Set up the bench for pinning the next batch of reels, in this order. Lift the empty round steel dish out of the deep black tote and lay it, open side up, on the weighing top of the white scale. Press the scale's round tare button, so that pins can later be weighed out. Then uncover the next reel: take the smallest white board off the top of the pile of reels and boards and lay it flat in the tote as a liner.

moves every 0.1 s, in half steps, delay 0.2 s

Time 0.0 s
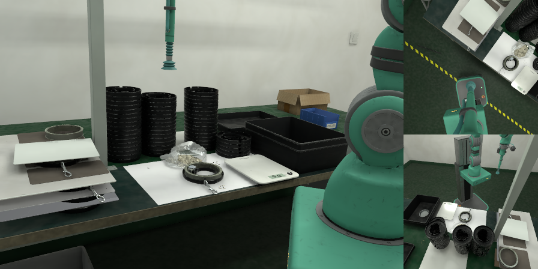C517 R485523438500600500527500596040e572437400

hold
R507502509
R515508520
R529514538
R544522559
R556530574
R562532581
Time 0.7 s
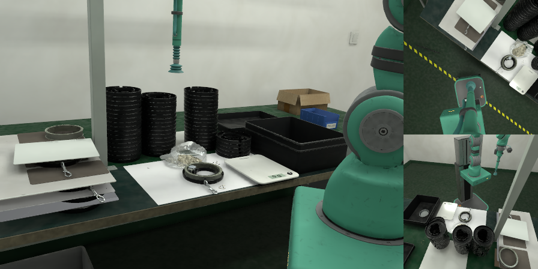C517 R489526445500600500527500596040e573437399

R563534583
R563534583
R563534583
R563534583
R563534583
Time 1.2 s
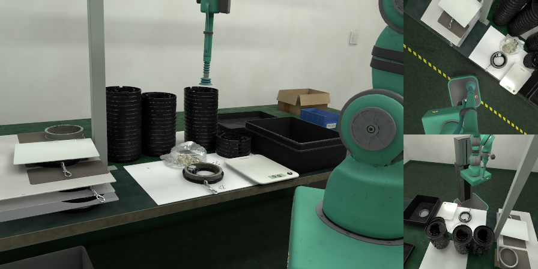C517 R506535467499600499527501596040e574438401

R563532583
R563532583
R563534583
R563534583
R561534583
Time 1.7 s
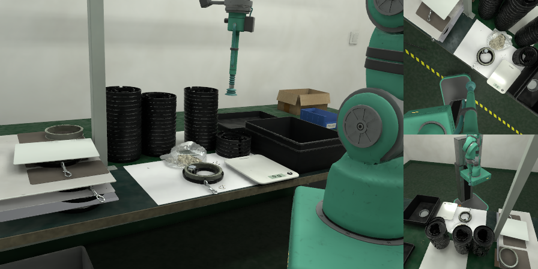C517 R524545490499600499527501596040e571439410

R561534583
R564534581
R563532583
R563532583
R563534583
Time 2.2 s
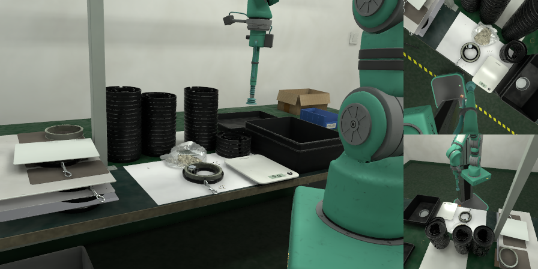C517 R541554512499600499527501596040e569443426

R563534583
R562534581
R562532581
R563532583
R563534583
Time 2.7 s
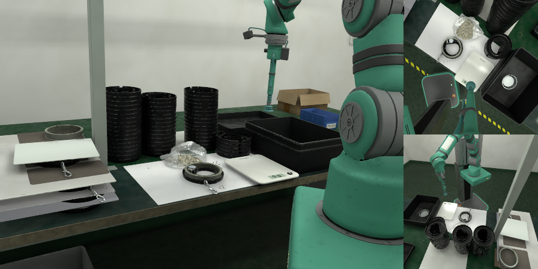C517 R558564535499600499527501596040e571451445

R562534581
R562534581
R562536581
R562540579
R558546575
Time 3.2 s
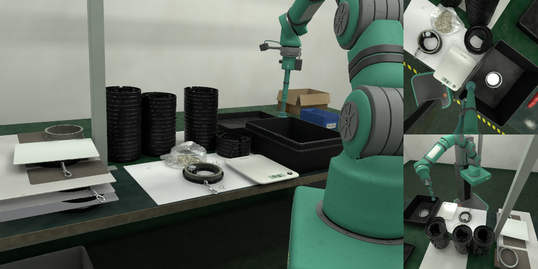C517 R574572556500600499527501596040e577466465

R553556570
R546568563
R541580552
R529582538
R519580525
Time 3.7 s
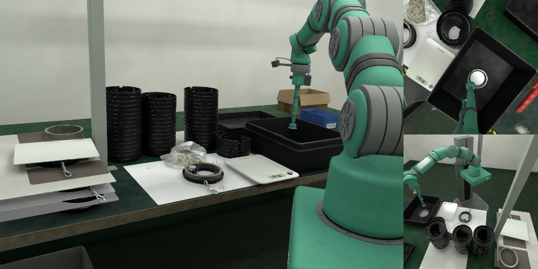C517 R590587576500600499527501596040e584488483

R510564514
R503544506
R500524502
hold
hold
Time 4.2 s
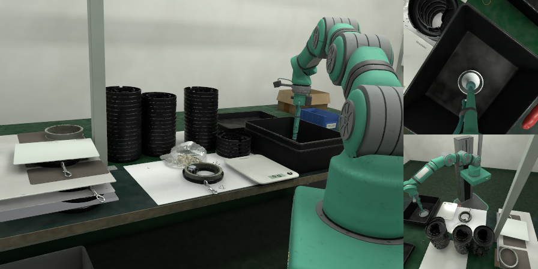C517 R595607582500600499527501596040e587504490

hold
hold
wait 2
R498494498
hold
hold
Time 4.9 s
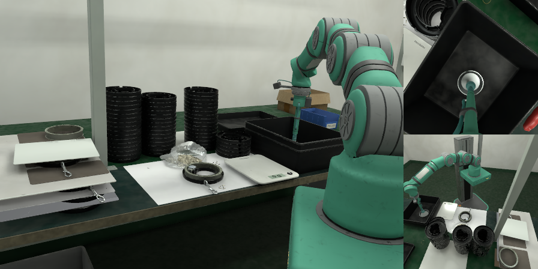C517 R595608583500600500527500596040e587505490

hold
R498506498500500500460
R498516498
R496526499
R496530501
R496528499
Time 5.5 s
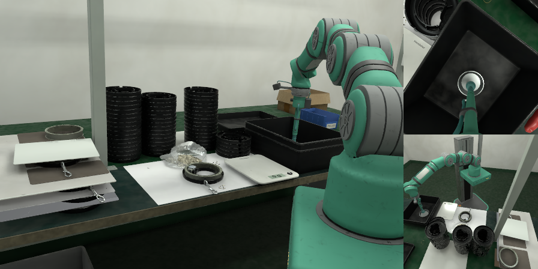C517 R594610582500600500527500596040e586505491

R498520500
R498512500
R500508500
hold
hold
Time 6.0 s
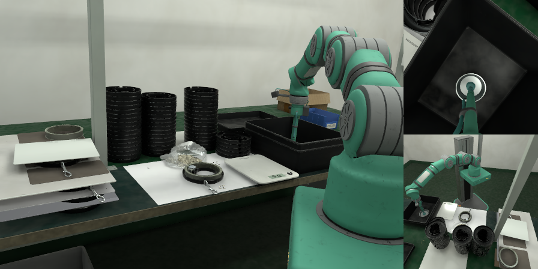C517 R594617583500600500527500596000e586510492

R500488500
R500468500
R500436502
R498414500
R493398493
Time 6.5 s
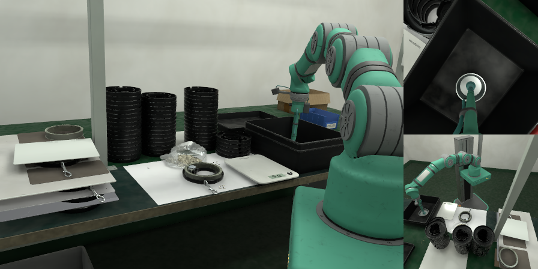C517 R594614583500600500527500596000e586508491

R486396486
R473400474
R463410463
R449428449
R438448437
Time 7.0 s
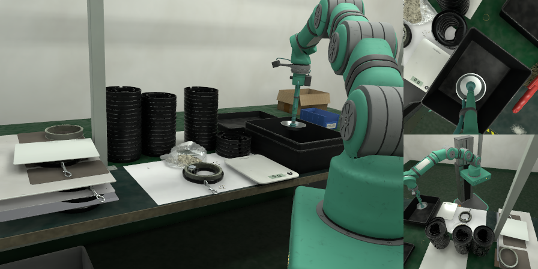C517 R590586578500600501527499596000e584492485

R431468430
R425484427
R424504425
R427518425
R433538430
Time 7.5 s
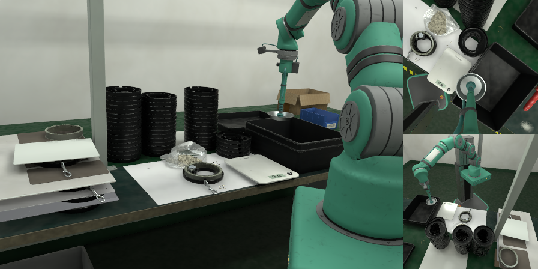C517 R572576560500600501527499596000e576471470

R440558439
R452580453
R466592467
R478590481
R489578492
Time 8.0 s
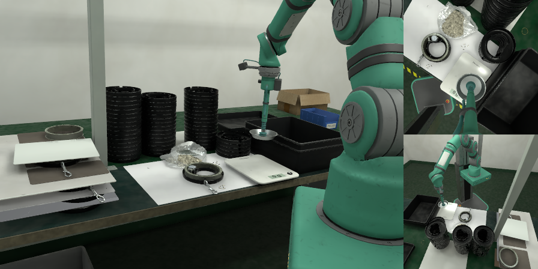C517 R557588545500600500527500596000e569465462

R496558497
R500538500
R500518502
hold
hold
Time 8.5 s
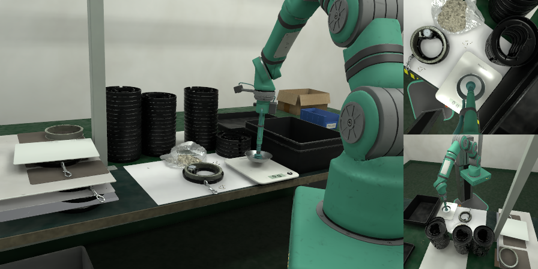C517 R554608542500600500527500596000e567472467

hold
hold
hold
R500502502
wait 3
R498508502
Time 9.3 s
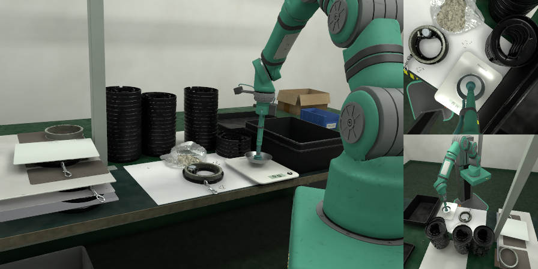C517 R554608542500600500527500596000e566473468

R498516502
R500522502
R500520502
R500516500
R500510500
hold
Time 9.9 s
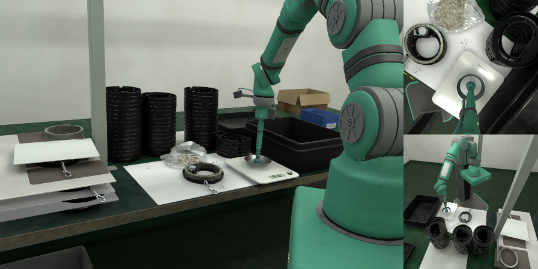C517 R554612543500600500527500596000e566475469

hold
hold
R500502500500500500530
R500500500
R500496500
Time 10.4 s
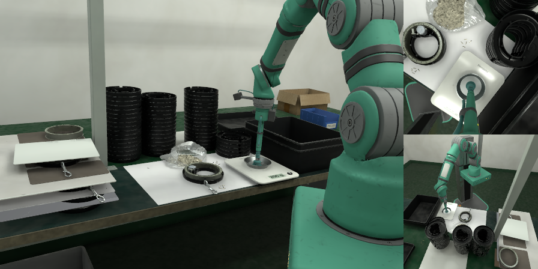C517 R554613543500600500527500596000e566476470

R500490500
R500478498
R505466495
R518454486
R536450477
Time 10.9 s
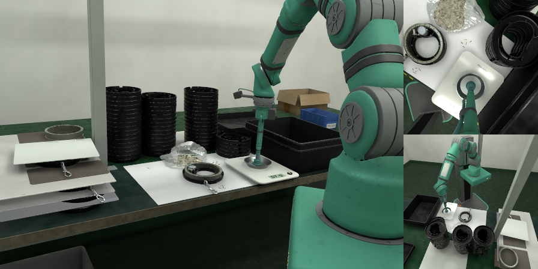C517 R554612543500600500527500596040e566474469

R556464459
R572482447
R576496444
R574502448
R561518456
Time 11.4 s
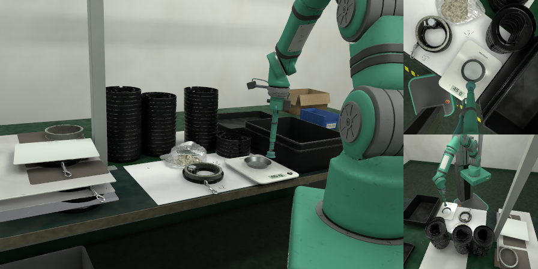C517 R566602534499600501527499596040e573465460

R543528468
R525530481
R509524493
R502514498
hold
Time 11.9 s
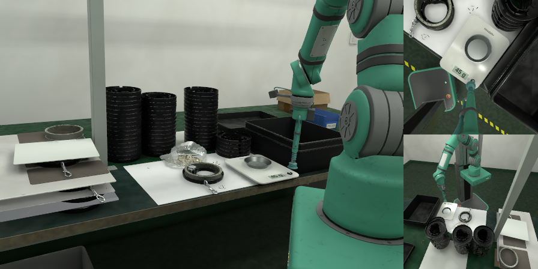C517 R580607524499600500527500596040e579463456

hold
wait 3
R498496498
hold
Re501496508
hold
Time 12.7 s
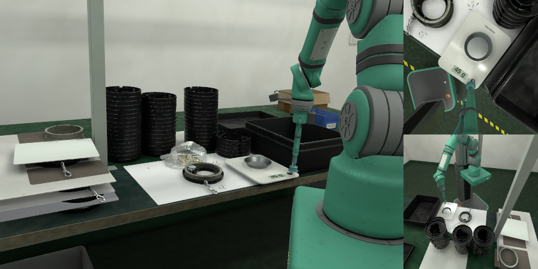C517 R580609524500600500527500596040e579463457

hold
R500510498
R500522500
R500528500
R498526498
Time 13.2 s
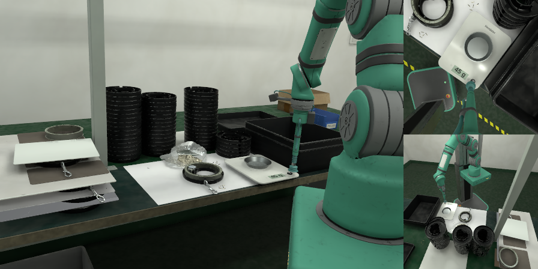C517 R580610524500600500527500596040e579463458

R498522498
R498518500
R500516500
R500514498
hold
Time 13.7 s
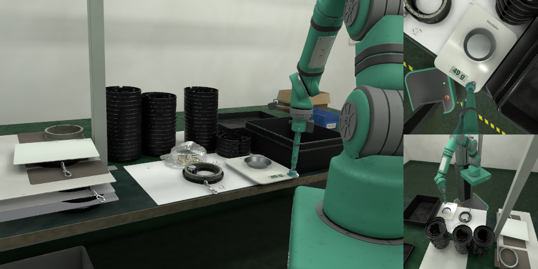C517 R580616524500600500527500596040e579467461

hold
R498492498
R498472498
R496440497
R490414497
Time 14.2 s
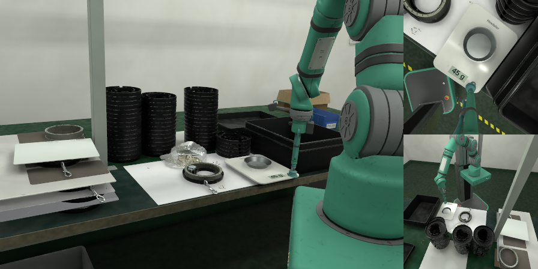C517 R580617524500600501527499596040e579467461

R469402494
R445408488
R422430481
R406452477
R396466478
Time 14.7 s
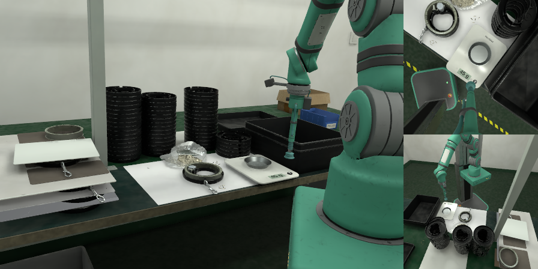C517 R573596522500600501527499596040e576456449

R392472477
R392476475
R394474475
R394474475
R394476477
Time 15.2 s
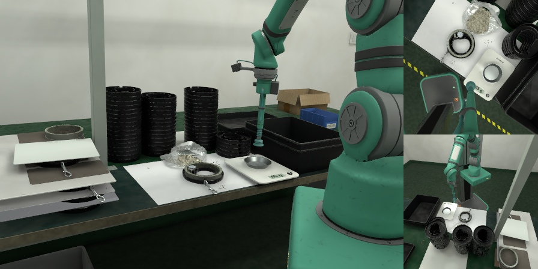C517 R549587517501600501527499596040e566452441

R392478475
R392478475
R394480475
R394482475
R392484475
